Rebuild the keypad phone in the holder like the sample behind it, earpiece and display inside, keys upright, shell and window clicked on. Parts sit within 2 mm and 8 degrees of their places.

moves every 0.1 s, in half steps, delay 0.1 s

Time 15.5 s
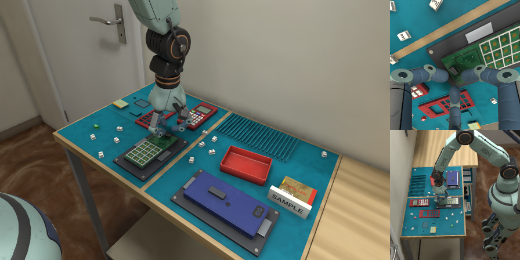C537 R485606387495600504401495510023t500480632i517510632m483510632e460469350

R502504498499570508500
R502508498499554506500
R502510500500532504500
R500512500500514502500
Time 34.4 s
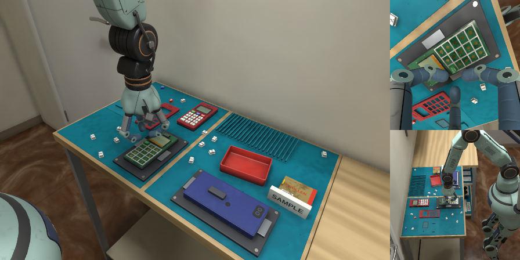C537 R471603378500600500402500520024t500480633i518510633m483510633e452462347

R475500494500584502500
R476500494500586500500
R476500494500586500500
R476500494500586502500
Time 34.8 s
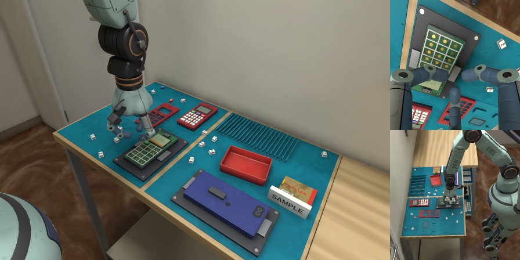C537 R466603376500600500431500572024t500480633i518510633m483510633e449461347

R476500494500588502500
R476500494500586502500
R474500496500586500500
R475500494500586500500
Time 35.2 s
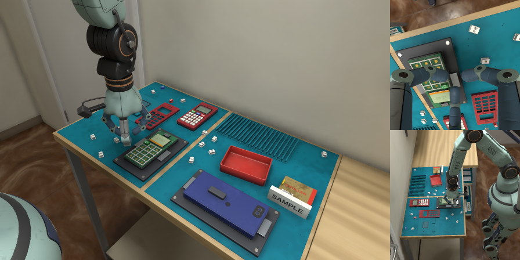C537 R461603375500600500489500599024t500480633i518510633m483510633e447460347

R476500494500588502500
R476500494500586502500
R476500494500586502500
R475500494500586500500
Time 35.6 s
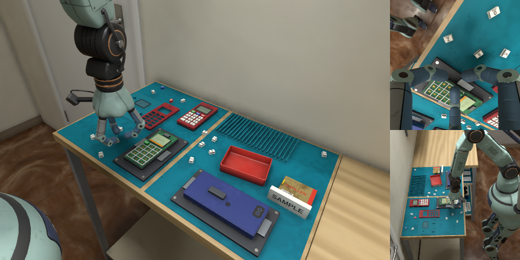C537 R455603374500600500552500586024t500480633i518510633m483510633e444459347

R475500494500586500500
R476500494500586502500
R476500494500588502500
R476500494500588500500
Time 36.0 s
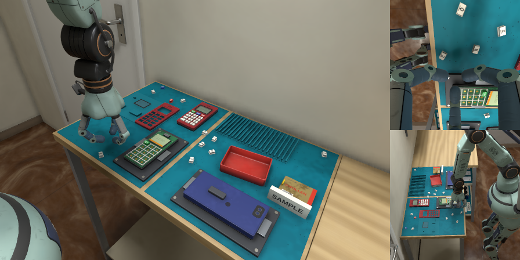C537 R450603372500600500593500536024t500480633i518510633m483510633e441458347

R476500494500586500500
R476504494500582500500
R476510494500578500500
R482522496500562502500
